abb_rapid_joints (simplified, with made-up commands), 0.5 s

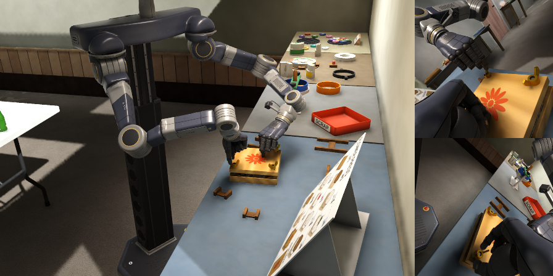R joints 11 54 -60 71 81 -90 -73, 431 37 946, 1 0 -100, -54 84 0, 11, tips 16 29 125, 15 65 126, 6 44 74, -10 40 66, -21 39 60. L joints 60 65 -97 76 120 -65 -86, 461 177 919, 1 -25 -97, -4 97 -25, 0, tips 21 -44 80, 17 -46 124, 6 -44 74, -10 -40 67, -22 -39 60. Torso joints 648. Base. Camera 1378 -848 1658, -70 57 -44, 65 76 -5
T_ROB_R: MoveAbsJ [10.8,53.7,-60.0,71.5,80.8,-90.4,-72.9], v10, fine, tool0;
T_ROB_R: g_MoveTo 10.7;
T_ROB_R: Set_thumb [15.6,28.7,124.6];
T_ROB_R: Set_index [14.9,64.9,125.7];
T_ROB_R: Set_middle [6.3,43.9,74.1];
T_ROB_R: Set_ring [-9.6,40.1,66.2];
T_ROB_R: Set_little [-21.2,38.9,59.6];
T_ROB_L: MoveAbsJ [60.2,65.5,-97.2,76.4,120.3,-65.2,-85.7], v10, fine, tool0;
T_ROB_L: g_MoveTo 0.0;
T_ROB_L: Set_thumb [21.0,-43.7,80.5];
T_ROB_L: Set_index [17.4,-46.5,123.9];
T_ROB_L: Set_middle [6.0,-43.7,74.4];
T_ROB_L: Set_ring [-10.4,-40.4,66.6];
T_ROB_L: Set_little [-22.4,-38.9,60.1];
Set_torso [647.9];
Set_base [0.0,0.0,0.0];

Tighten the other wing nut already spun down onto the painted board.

T_ROB_R: MoveAbsJ [8.6,53.1,-60.0,68.4,80.1,-88.1,-73.3], v40, fine, tool0;
T_ROB_R: g_MoveTo 10.6;
T_ROB_R: Set_thumb [15.4,28.8,124.5];
T_ROB_R: Set_index [14.5,65.4,125.5];
T_ROB_R: Set_middle [6.3,44.0,74.2];
T_ROB_R: Set_little [-20.6,39.0,59.2];
T_ROB_L: MoveAbsJ [59.9,64.9,-97.9,75.7,119.5,-64.9,-86.3], v20, fine, tool0;
T_ROB_L: Set_thumb [21.7,-44.4,80.6];
T_ROB_L: Set_index [15.2,-49.6,124.4];
T_ROB_L: Set_middle [5.9,-43.2,74.6];
T_ROB_L: Set_ring [-10.3,-40.4,66.5];
T_ROB_L: Set_little [-22.4,-38.9,60.0];
